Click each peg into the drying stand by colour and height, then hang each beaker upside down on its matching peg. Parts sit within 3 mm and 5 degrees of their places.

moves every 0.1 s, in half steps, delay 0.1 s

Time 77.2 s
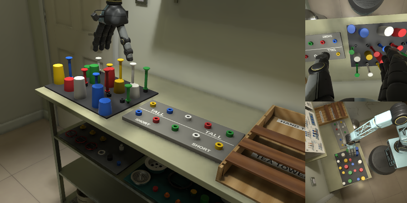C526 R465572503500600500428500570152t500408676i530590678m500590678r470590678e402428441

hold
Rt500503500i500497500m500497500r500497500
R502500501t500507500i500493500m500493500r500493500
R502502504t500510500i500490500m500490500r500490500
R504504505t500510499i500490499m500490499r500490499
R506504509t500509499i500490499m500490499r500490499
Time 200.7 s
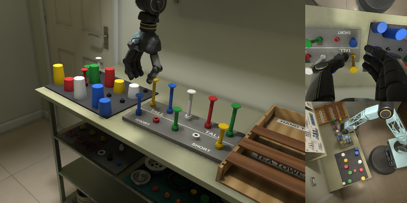C526 R491591488493600504419492558043t500466676i530532678m500532678r470532678e427444434

R411516578502486504500
R414516578502486501500
R414514578502486501500
R413514579502488501500
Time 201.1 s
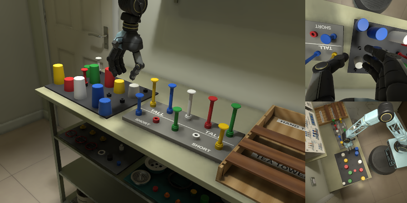C526 R475594502491600504415490551043t500466676i530532678m500532678r470532678e424443440

R411512578501488503500
R414512578501488503500
R414512578502488504500
R414514578503488502500
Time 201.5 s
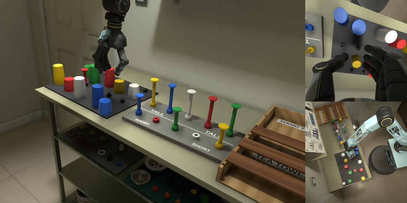C526 R455597520490599504410489542043t500466676i530532678m500532678r470532678e420443452

R413514579502490501500
R413512579502490501500
R414512578502492501500e476508559
R418512571502492501500e476508559
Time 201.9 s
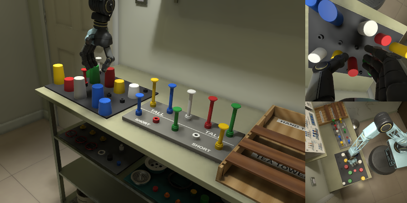C526 R437600537489599504407488535043t500466676i530532678m500532678r470532678e416444464

R428512563502494501500e479510551
R442510553
R461506534
R477502521
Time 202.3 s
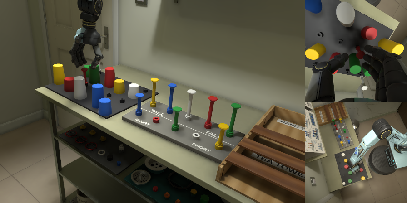C526 R423602549488599504406488532043t500466676i530532678m500532678r470532678e412446473

R489500510
hold
hold
R501500498
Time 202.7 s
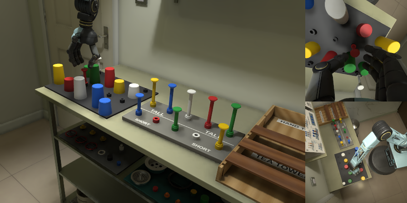C526 R421602551488599504406487532043t500466676i530532678m500532678r470532678e412446474

hold
hold
R500500500
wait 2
R498520499
R499540497
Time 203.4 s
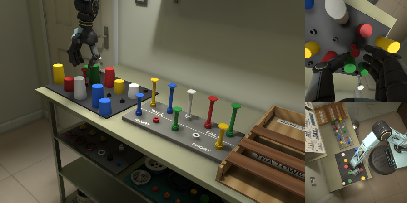C526 R421603551488599504406487532043t500466676i530532678m500532678r470532678e413447474

R499548497
R498540499500498500500t500502500i500499500m500498500r500499500
R498526499t500506500i500495500m500495500r500495500
R500516500t500509500i500492500m500492500r500492500
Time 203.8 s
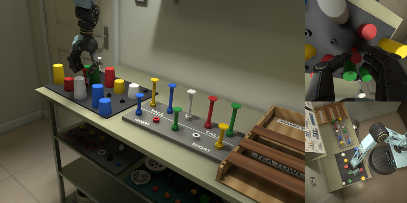C526 R421612551488599504406487532039t500467676i530530678m500530678r470530678e416451478

Rt500511500i500489500m500490500r500490500
R500502500t500512500i500489500m500489500r500489500
Rt500502499i500499500m500499500r500499500
Rt500507498i500497499m500497499r500497499
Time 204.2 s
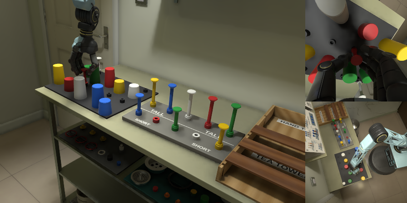C526 R421613551488599504406487532018t500478676i530520678m500520678r470520678e416452479

Rt500503500i500498500m500497500r500498500
Rt500504500i500496500m500495500r500496500
Rt500498500i500496500m500501500r500496500
Rt500501500i500499500m500499500r500501500
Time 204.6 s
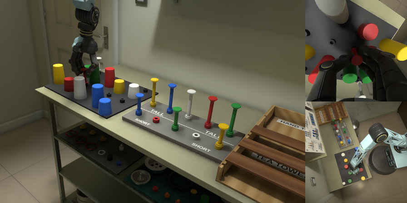C526 R421613551488599504406487532015t500481676i530517678m500519678r470518678e416452479

R500498500t500507497i500498499m500496498r500498499
R500490500t500513495i500496498m500492497r500496498
R501478498t500514494i500495498m500491497r500494498
R506460494t500511496m500491497
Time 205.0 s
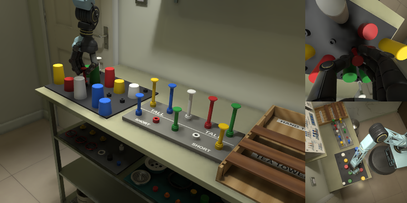C526 R421611551488599504406487532009t500486673i530513676m500519678r470514676e415451478

R514444490i500497499m500490497r500497499
R534436477m500489497
R554436464r500498500
R574442452t500508497i500499500m500488497
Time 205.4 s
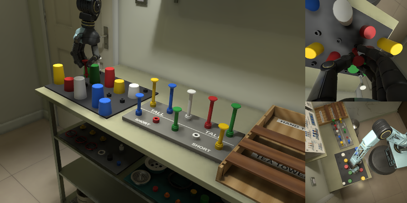C526 R425600548488599504406488531009t500487673i530511675m500519678r470511675e414446471

R582452446i500499500
R586462444i500499500
R588472441t500509497i500499500m500487496
R591480440
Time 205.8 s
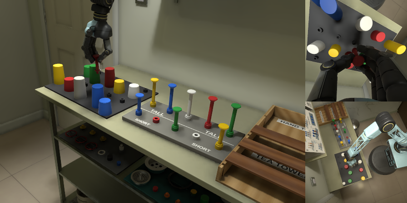C526 R442591536488599505406487531009t500486674i530510675m500519678r470510676e416442459

R592486438
R591492437t500508497
R591496437498502499500t500507497m500488496
R590498434t500506498i500501501m500489497r500501501
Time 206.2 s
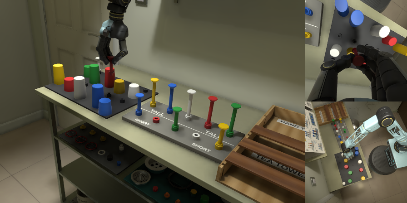C526 R464588522488599504406487532009t500486674i530509675m500519678r470510676e422443447

R588498433t500505499
R588498431
R588498431t500504498i500501500m500491497r500501500
R586498429t500503499i500502501m500492498
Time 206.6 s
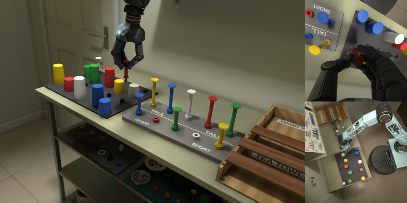C526 R480587510488599504406487532009t500486675i530510676m500519678r470511677e427446441

R583500427t500502500m500493498r500502501
R579506422t500501500i500502501r500502501
R574512419
R566522416i500502500m500494498r500502500
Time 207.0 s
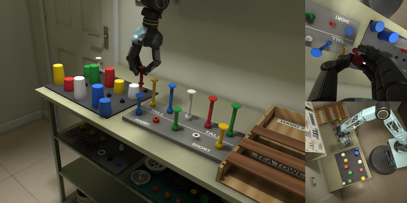C526 R498588492488599504406487532011t500484676i530512677m500519679r470513677e434451430

R557534415t500501499
R547544416500502500500
R538550420t500502499m500493498
R526548434t500505499i500499500m500492498r500499500
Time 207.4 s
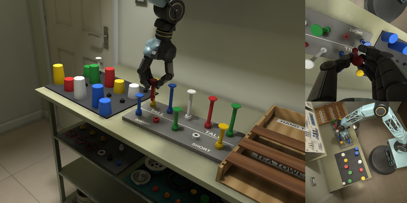C526 R509597475487599505407487533011t500484675i530514677m500518678r470514677e440457422

R515540448t500509497i500497499m500491497r500497499
R508528465i500496499
R505518477m500490496
R504508491t500505498i500499500m500491497
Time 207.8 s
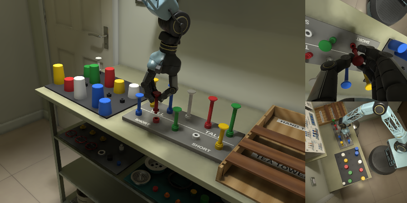C526 R511603466488599505407487533009t500485675i530511676m500518679r470512676e443461418

Rt500504499i500501501m500492498r500500501
Rt500503500i500502501r500501501
Rt500502500m500493498
Rt500501499i500502500r500502500
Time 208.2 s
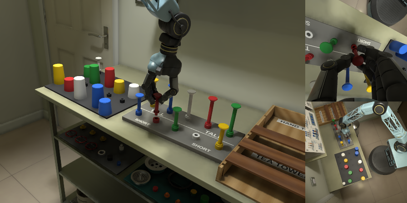C526 R512604466488599504407487533010t500484676i530512677m500519679r470512677e443461418

Rt500501499m500494498
Ri500502500m500495498
hold
Rt500504499i500499500m500493498
Rt500506498m500492498r500498500
R498500499t500507497i500498499m500492497
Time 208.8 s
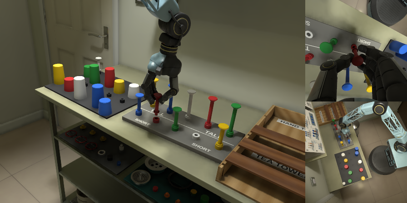C526 R512604466488599504407487533010t500484676i530513677m500518679r470514677e443461418

R499506497t500506498
R502514494501500498500t500505499i500499500m500493498
R500516496t500504499i500500501
R499514497t500503499r500501500
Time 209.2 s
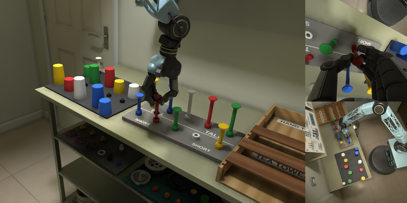C526 R512606465488599505406487533010t500485675i530512677m500519679r470512677e444462418

R500510500t500502499i500501500m500493498
R500510500t500501500m500494498r500502500
Rt500501500i500502500
Rt500501500
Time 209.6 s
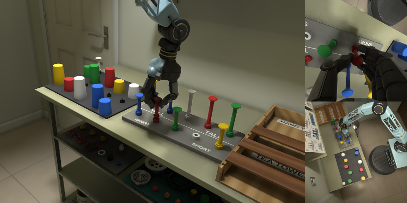C526 R512608465489599505406488533010t500484676i530513677m500518679r470514677e444463418

Rt500502499m500494498
Rt500503499
Ri500499500m500493498r500499500
Rt500504499
Rt500506497i500498499m500491497r500498499
R503502499t500512495i500495498m500489496r500495498
R506506499501500503500t500517493i500493498m500486495r500493498
R506510499501500506500i500494498m500485495r500494498
R504512498t500514494m500484494
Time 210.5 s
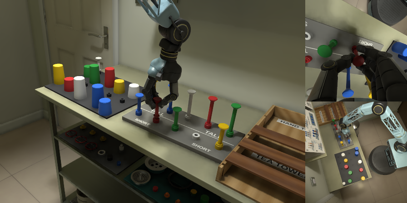C526 R512608465487599505407486533008t500488674i530507675m500519679r470507675e446464417

R501516498i500498499m500481493r500498499
R498520499t500512495
R498520499i500499500
R500516500
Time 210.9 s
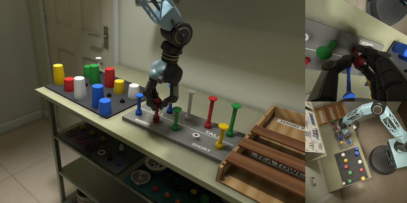C526 R513610465486599506407485533007t500489674i530505674m500520678r470506674e447466417

hold
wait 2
R498514499500500500500
hold
hold
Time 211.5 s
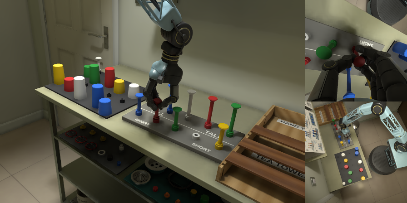C526 R513610465486599506407485533007t500490674i530505674m500520678r470506674e447466417

R498508499t500505498m500489497
R498502499t500501500m500499500
R498502499t500499500i500501500m500501500r500501500
hold
Rt500499500i500502500r500502500
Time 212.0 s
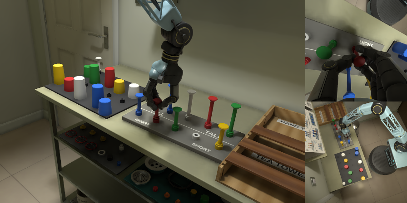C526 R513610465486599506407485533010t500489674i530505674m500522679r470506674e447466417

Rt500498500i500502500m500500499r500502500
R500500500t500494500i500506501m500504500r500506501
Rt500487501i500512502m500507500r500512502
Ri500513503m500506500r500512503
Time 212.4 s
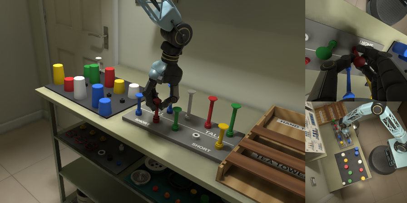C526 R512610465486599506407485533019t500483674i530512675m500526678r470512675e447466417

Rt500492501i500510502m500502499r500509502
R499498502t500496501i500506502m500499500r500506502
R492488505t500495501i500507501m500502500r500507501
R488480507t500492501i500509501m500506501r500509501
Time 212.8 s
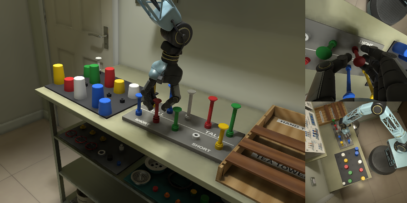C526 R512609465486599506407485533030t500475675i530522678m500528678r470523678e446465417

R490476505t500492500i500509500m500507500r500509500
R496480502t500494500m500504500r500506500
R500478500m500501500
R500474500t500502500i500497500m500497500r500498500
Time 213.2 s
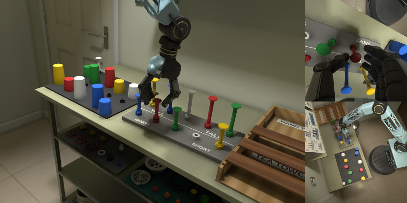C526 R511605466486599506407485533043t500468676i530531678m500534678r470531678e444463417

R498472499499500497500t500506500i500493500m500494500r500494500
R498476499497500493500t500510500i500490500m500491500r500491500
R497482501497500491500t500511500i500489500m500489500r500489500
R498490503497500491500t500512500i500489500m500489500r500488500
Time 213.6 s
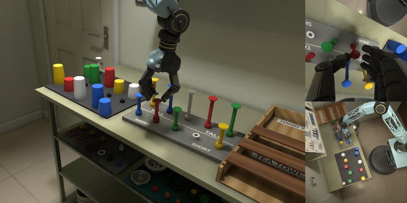C526 R511600466490599504406489533026t500475676i530522678m500525678r470523678e440457418

R499496502497500491500t500505500i500495500m500489500r500495500
R500498500497500493500t500505500i500495500m500494500r500495500
R500500500499500494500t500501500i500499500m500498500r500499500
Rt500504499i500497499m500499499r500497499
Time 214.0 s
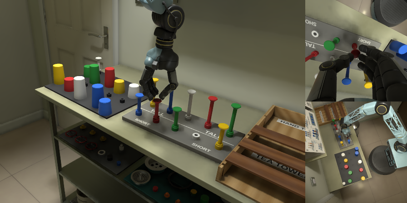C526 R511599466495600503406495533010t500482676i530515678m500516678r470516678e438455420

R500504500t500501500i500498500m500498500r500499500
R499504502t500502499m500498499
R499506502t500507498i500496499m500495499r500496499
R500508500t500500501i500499500m500499500r500499500
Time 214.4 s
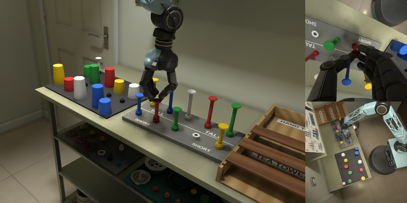C526 R511600466496600503406495533007t500484675i530513678m500514678r470515678e438455420

R501512498t500502500i500499500m500499500r500499500
R500516500t500498501i500502500
R498520499
R497526501t500496502i500501500
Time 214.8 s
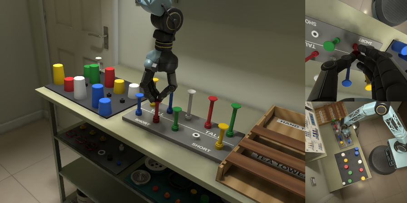C526 R511601466497600502406496533001t500488674i530513678m500513678r470513678e439456420

R497528501t500495503
R497528501t500494503
Rt500496503m500501501
Rt500495503
Rt500494503
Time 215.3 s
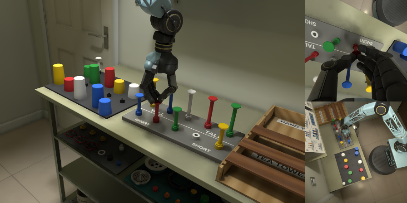C526 R511603466497600502406496533001t500488674i530513678m500512678r470513678e439456421

Rt500493504
hold
Rt500492504
Rt500491504
Rt500491505m500502501
R497518501t500490505
R497502501
R497480501t500489505m500502501
R495458504m500500501
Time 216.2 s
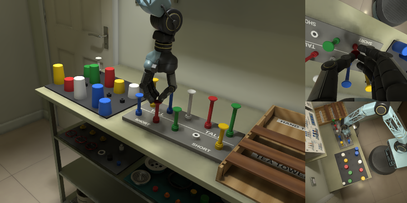C526 R511602466496600502406496533007t500483677i530513678m500514678r470513678e439456421

R491442511t500499500m500499500
R478440534t500505497m500499499
R464448555i500501500m500500499r500501500
R450458577499500502500t500501497i500504500m500504499r500504500
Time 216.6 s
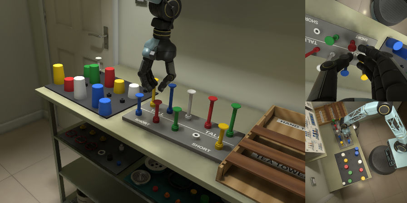C526 R507590472496600503406495533008t500481677i530513678m500513678r470513678e432449422

R441470588t500495499i500508500m500508500r500508500
R438482596501502503500t500491499i500510500m500510500r500510500
R439490598t500489500i500511500m500511500r500511500
R437496597501502503500t500488500i500512500m500511500r500512500
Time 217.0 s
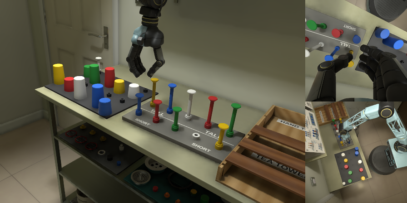C526 R495585491495600503406494534025t500475676i530523678m500523678r470523678e427445431

R437502597m500509500
R440508597501502503500
R441512598
R441516598501502503500
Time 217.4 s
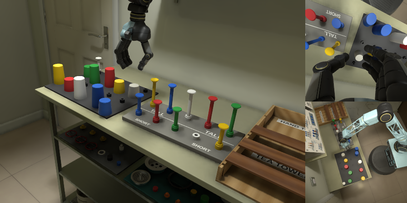C526 R483586509494600502407493535041t500467676i530531678m500532678r470531678e426444440

R441520598501502503500
R441522598503504502500
R444524597
R443522596502502501500
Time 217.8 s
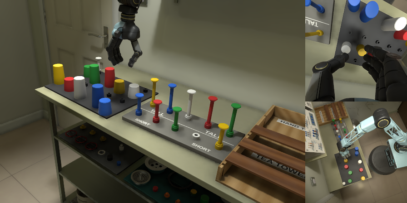C526 R470590532492600504408492537042t500466676i530532678m500532678r470532678e425448455

R441522598501502503500e492520568
R441518598
R441518598502502501500
R443516596502502501500
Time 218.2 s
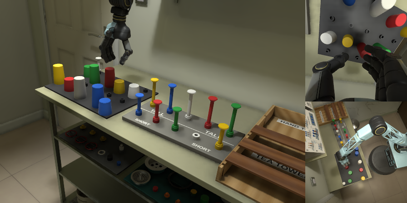C526 R458595552491600504408490539042t500466676i530532678m500532678r470532678e424453469

R441516598503502502500
R443514599503502502500
R441514598502502501500
R441514598502502501500
